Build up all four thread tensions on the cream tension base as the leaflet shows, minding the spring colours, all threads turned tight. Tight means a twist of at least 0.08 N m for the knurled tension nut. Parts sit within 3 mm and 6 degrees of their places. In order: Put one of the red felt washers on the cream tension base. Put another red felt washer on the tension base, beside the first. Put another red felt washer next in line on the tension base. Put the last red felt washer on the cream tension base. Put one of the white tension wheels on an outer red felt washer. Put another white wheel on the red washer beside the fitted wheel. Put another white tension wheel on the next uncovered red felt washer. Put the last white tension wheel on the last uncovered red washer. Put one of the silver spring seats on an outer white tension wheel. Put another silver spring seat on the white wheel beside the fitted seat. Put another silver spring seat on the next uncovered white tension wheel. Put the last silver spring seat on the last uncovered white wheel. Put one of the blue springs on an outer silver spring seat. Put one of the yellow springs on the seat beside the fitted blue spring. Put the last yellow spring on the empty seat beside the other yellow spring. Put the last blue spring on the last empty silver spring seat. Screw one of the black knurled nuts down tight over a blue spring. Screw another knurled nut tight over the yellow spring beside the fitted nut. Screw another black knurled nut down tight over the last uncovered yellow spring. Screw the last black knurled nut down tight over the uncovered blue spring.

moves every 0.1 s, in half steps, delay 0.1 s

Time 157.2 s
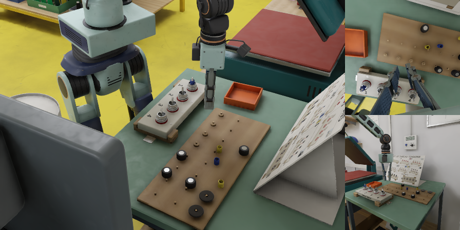C538 R524667476500600501494501400022e486551536

R520516407
R517530425
R510542450
R505542474
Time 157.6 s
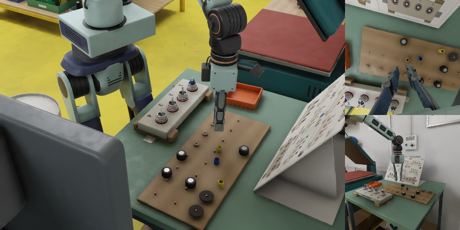C538 R528671460499600501494501400022e489561527

R504538490
R502524498
R500508500
hold
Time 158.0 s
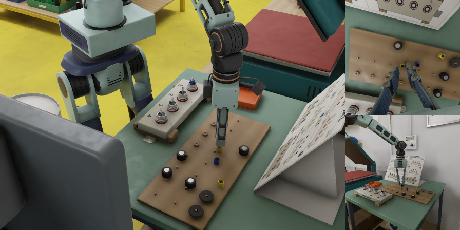C538 R529678456500600500494500400022e491567523

hold
R500512500
R500526500
R498530500
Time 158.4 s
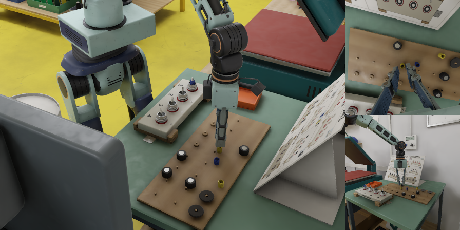C538 R529679456500600500494500400022e491567523

R500526500
R500514500
R500504500
hold
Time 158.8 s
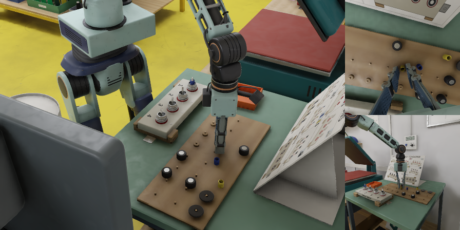C538 R529685456500600500494500400022e492569521

R500500500500500500486
hold
hold
hold
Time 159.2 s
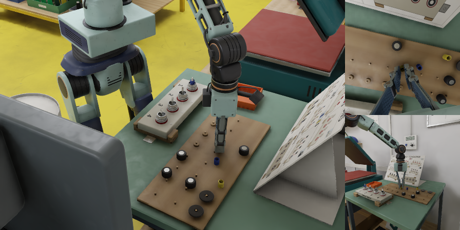C538 R529685456500600500494500400013e492569521

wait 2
R500480500500500500504
R500454500
R498424504
R496410510
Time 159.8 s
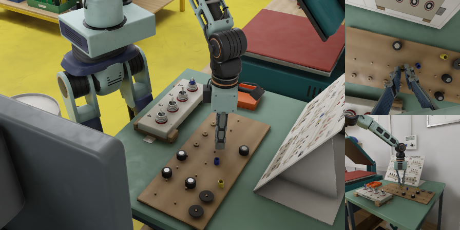C538 R529680456500600500494500400013e491567522

R488420535
R477444561e480436555
R468472582e479436563
R462492596
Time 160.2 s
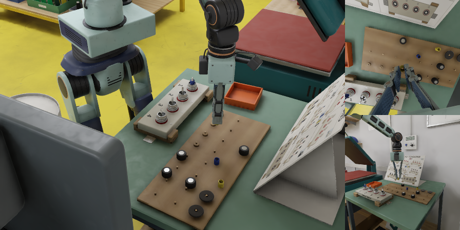C538 R526664463501600499494499400013e486554531

R461500602
R463500602
R463500602
R461500602
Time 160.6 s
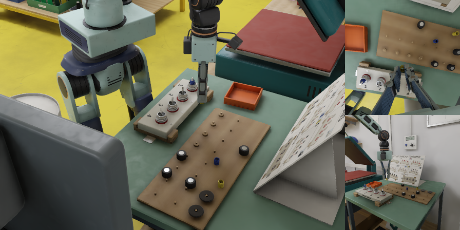C538 R516663488500600499494499400013e476539548

R462500596
R468500584
R479500557
R489500531
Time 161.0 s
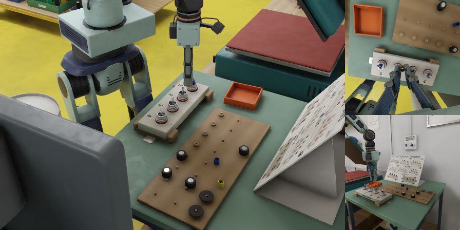C538 R508663505500600499494499400013e469533557

R495500512
R500500502
hold
hold
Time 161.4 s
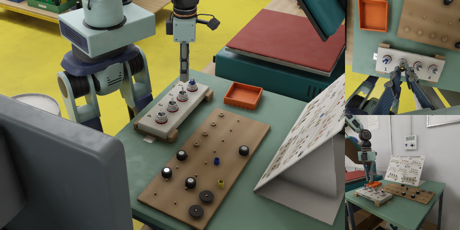C538 R506663510500600500494500400013e467532559

R494510500
R490522500
R494524500
R498522500
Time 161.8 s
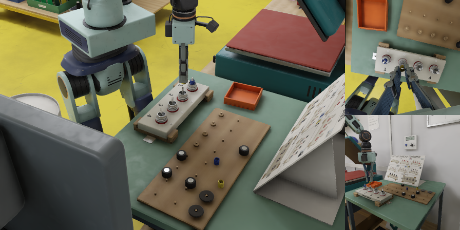C538 R505665509500600500494500400013e468533558

R500524500
R500528500
R500530500
R500530500
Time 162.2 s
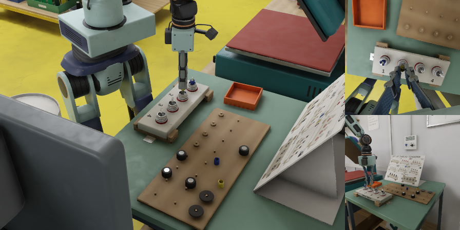C538 R505671510500600500494500400013e471534555

R500518500
R500506500
hold
hold
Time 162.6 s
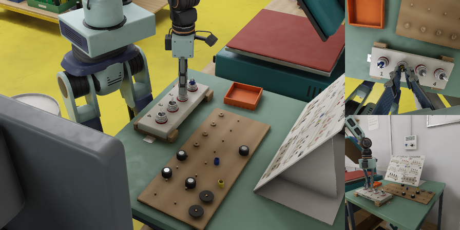C538 R505675509500600500494500400013e473536553

R500500500500500500510
R500500500500500500509
hold
hold
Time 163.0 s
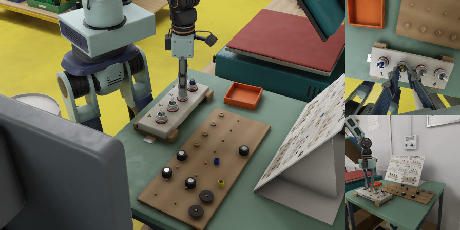C538 R505675509500600500494500400022e473536553

hold
hold
R500480498
R502460492
R506462466500502498500
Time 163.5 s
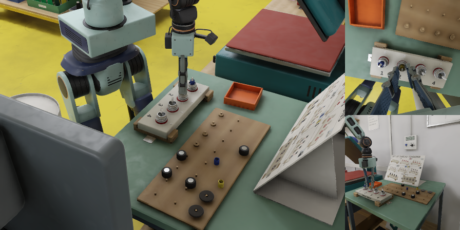C538 R505670509500600500494500400022e471534555

R513478437500506498500
R520492411500510500500e530524463
R523498399500512500500e538534452
R523500393498512498500e535540444
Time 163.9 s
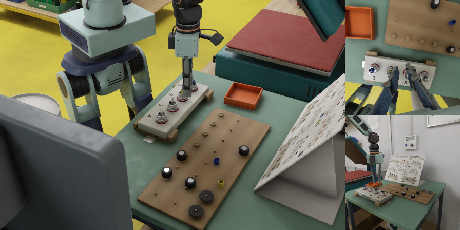C538 R510667491501600500488500401022e476539547

R521500393498510498500
R523500393498510498500
R523502393498512498500
R523502393498512496500
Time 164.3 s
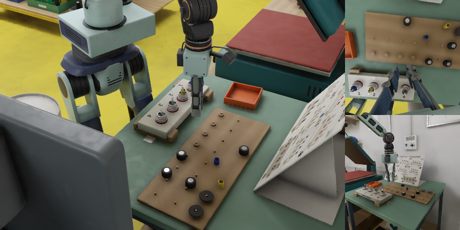C538 R515667471501600500481500402022e481547538

R523502395498510496500
R523500393498510498500
R525502393498512498500
R525506391496512496500
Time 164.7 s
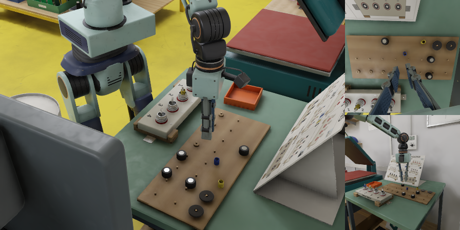C538 R521667447502600500472501404022e485561523

R523512397496510496500
R518526419498510496500
R513540443498510498500
R507544468496508498500
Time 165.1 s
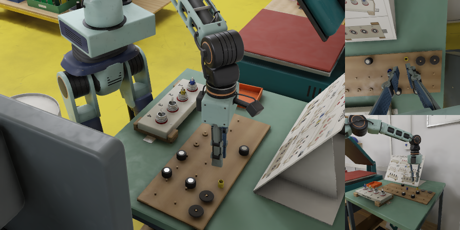C538 R525671428504600500465501406022e486583508

R505542486496506498500
R502524496498504498500
hold
R500500498
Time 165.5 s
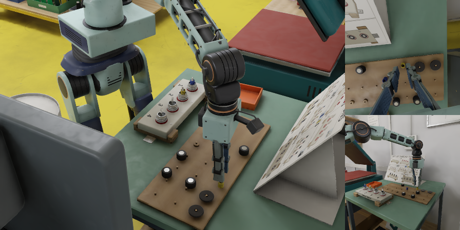C538 R526679425504600498461500408022e486593504

hold
hold
R500514498500500498500
R502524498498500496500
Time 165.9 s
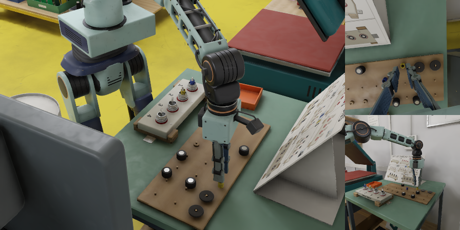C538 R526679425505600498461500408022e486592504

R502530498
R504524500
R500516500
hold
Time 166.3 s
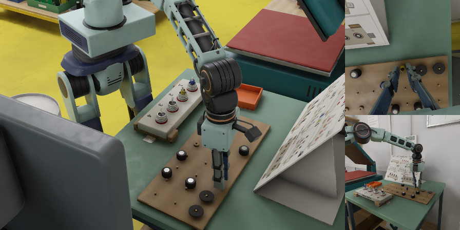C538 R527685424506600497461500408022e486594504

hold
R500500500500500500486
hold
hold
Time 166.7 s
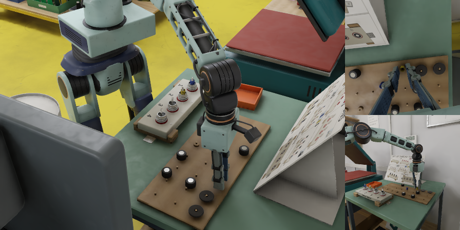C538 R527685424506600497461500408018e486594504

hold
hold
hold
R500480500
R500456500
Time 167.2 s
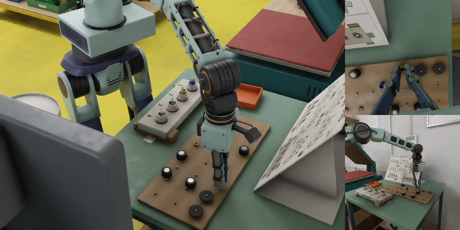C538 R527683424506600497461500408013e486593504

R500426502
R498412508
R489418531e502422536
R479444557
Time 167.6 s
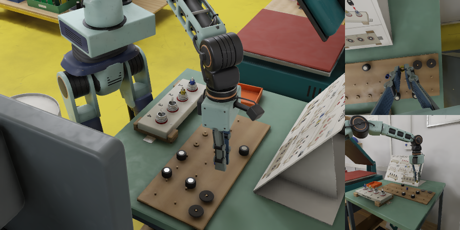C538 R526667427507600497461500408013e485581508

R472468579
R464488594
R461498602
R461502604
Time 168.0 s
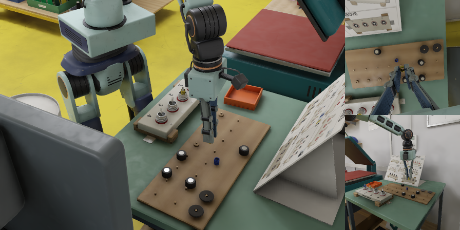C538 R519662444507600496461499408013e484563520

R463502602
R463502602
R463500600
R464500598
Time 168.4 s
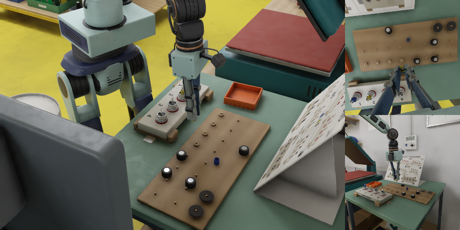C538 R509663468507600496461499408013e476544538

R463500600
R463500600
R468500588
R475500571
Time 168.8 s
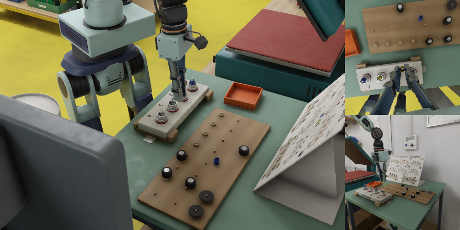C538 R502663487507600496461499408013e469536548

R484500545
R491500524
hold
R500502502
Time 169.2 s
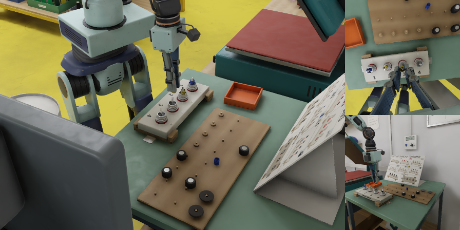C538 R498663496506600497461499408013e464532554

hold
R500500500
R498502500
R496510502
R492520504e512504497
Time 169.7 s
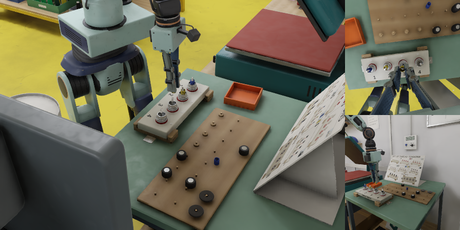C538 R498663496506600497461500408013e465533554

R494522502
R500520502
R500524500
R500530500
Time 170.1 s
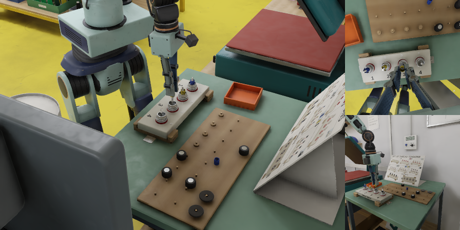C538 R497667497506600497461500408013e467534553

R500532500
R500530500
R500518500
hold
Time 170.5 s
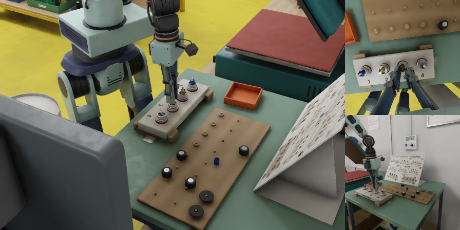C538 R497674497506600497461500408013e470536549

hold
R500500500500500500510
R500500500500500500508
hold
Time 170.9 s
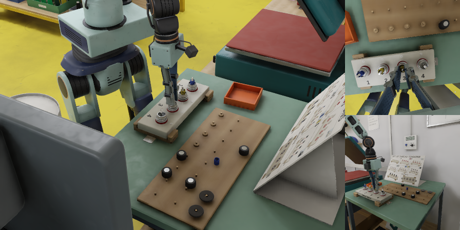C538 R497675496506600497461500408016e470536548

hold
hold
hold
R500480498
R504462494
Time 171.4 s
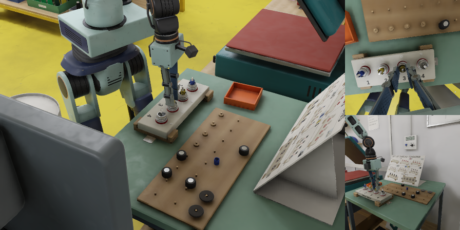C538 R497675496506600497461500408022e470536548

R513462473
R526476449
R539490424502500504500
R546498412
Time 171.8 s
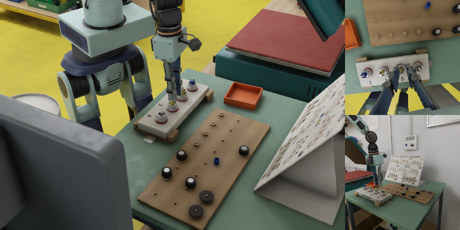C538 R500667491506600497461500408022e470536549

R550502410502500502500
R548502408500500502500
R548502406500500502500
R550502406
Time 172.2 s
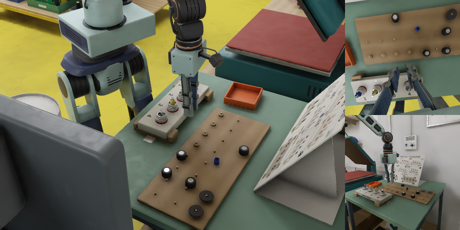C538 R511667471503600499461500408022e480546537

R548506408498502502500e538570446
R546512412e535578444
R539528430500500500500e526574449
R526540451500500500500
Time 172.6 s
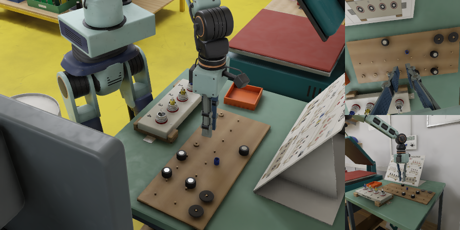C538 R522669451501600500460500408022e488562524

R515544471
R505540488498500500500
R502524496
hold
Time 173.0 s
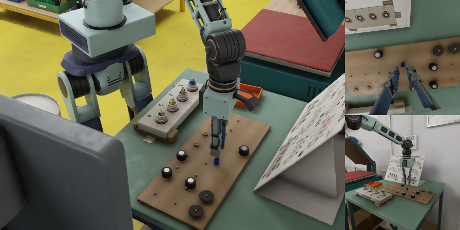C538 R526678444500600501460500408022e492574517

hold
hold
R500512500
R500526502
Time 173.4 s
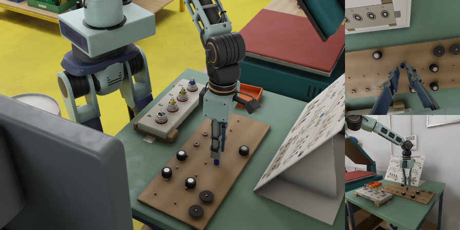C538 R526679444500600500460500408022e492574517

R498532502
R500524500
R500514500
hold
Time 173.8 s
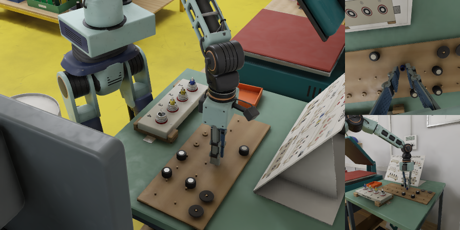C538 R526684444500600500460500408022e492576516

R500500500
R500500500500500500487
hold
hold
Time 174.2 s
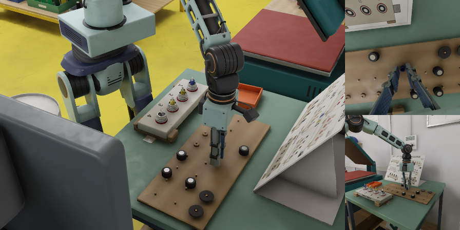C538 R526685444500600500460500408020e492577516

hold
hold
R500500500500500500494
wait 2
R500482500
R500460500
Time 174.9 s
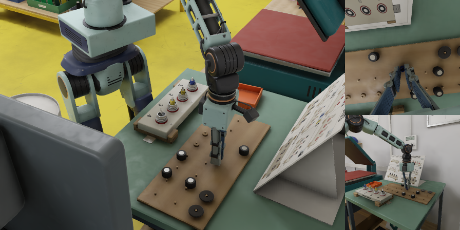C538 R526685444500600500460500408014e492577516

R498432502
R496416504
R483420521
R466440540
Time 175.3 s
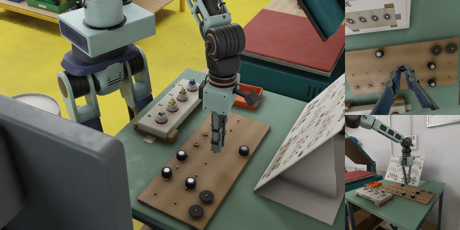C538 R526671445501600499460500408014e490570519

R449464556
R437486569
R433498575
R435500577e470446551
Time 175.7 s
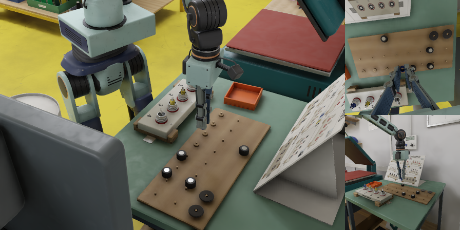C538 R515663456501600499460500408014e483554529

R433500577e468450554
R431500575
R437500571
R447500560
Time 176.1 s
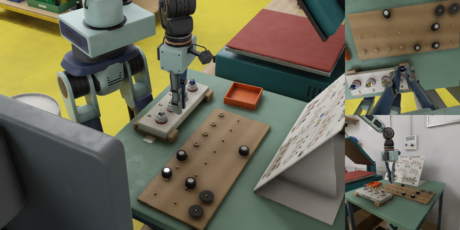C538 R498663474501600499461500408014e473540543

R462500544
R479500523
R490500508
hold
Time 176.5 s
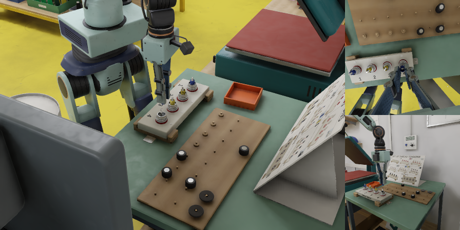C538 R491663482501600499461500408014e469537546

hold
hold
R498512502
R494522502
